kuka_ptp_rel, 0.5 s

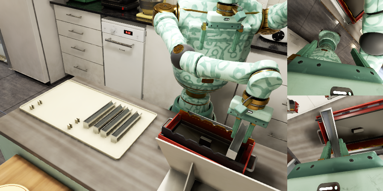R joints 86 -6 -56 46 97 -129 -57, 621 -19 123, 7 -5 -100, -55 -83 1, 25. L joints 134 3 -89 98 -90 106 -119, 344 -59 307, 0 0 -100, 0 -100 0, 110. Torso joints 278. Base. Camera 1143 -341 617, -83 2 -56, -1 100 4

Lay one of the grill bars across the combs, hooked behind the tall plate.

R: PTP_REL {A1 -2.36, A2 0.58, A3 -0.47, A4 1.35, A5 -2.72, A6 3.21, A7 -0.58}
R: GRIP(0.2)
